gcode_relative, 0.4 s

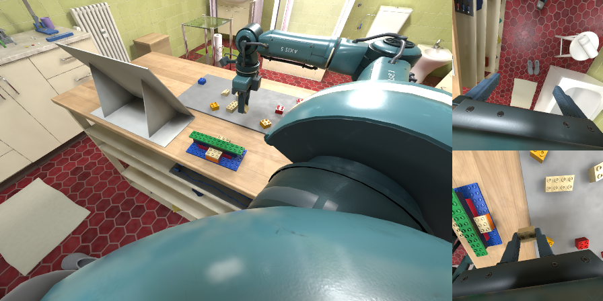R 380 -480 103, 1 -1 -100, 30 -96 1, 31. L 611 239 317, 0 0 -100, -25 97 0, 110. Base. Head -48 49. Camera 81 -58 462, 44 -48 -76, -74 -67 0

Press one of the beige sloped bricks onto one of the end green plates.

T1 G91 G1 X-40.1 Y86.0 Z-0.8 A-0.1 B0.0 C-0.5 S0.4
